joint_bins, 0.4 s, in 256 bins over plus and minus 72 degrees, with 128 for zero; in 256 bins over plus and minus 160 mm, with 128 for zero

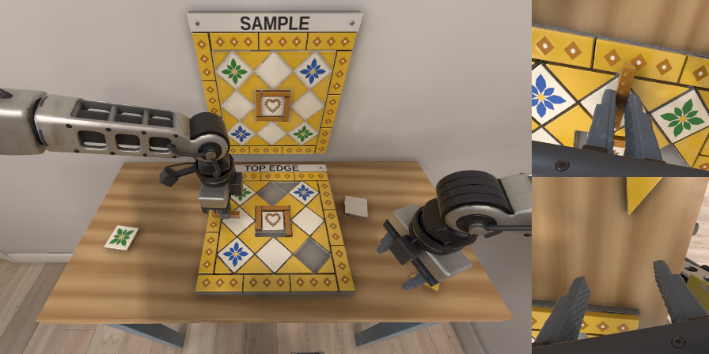R joints 91 71 -121 136 -112 69 -39, 275 -253 62, 0 0 -100, -95 -32 0, 62. L joints 87 27 -108 102 -98 72 -17, 405 83 62, 0 0 -100, 100 -7 0, 11. Torso joints 413. Base. Head -1 49. Camera 118 -2 503, 66 -1 -75, -2 -100 0

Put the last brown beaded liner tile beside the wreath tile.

128 157 126 123 128 125 109 142 124 103 130 121 127 131 150 0 127 128 128 128 128 128
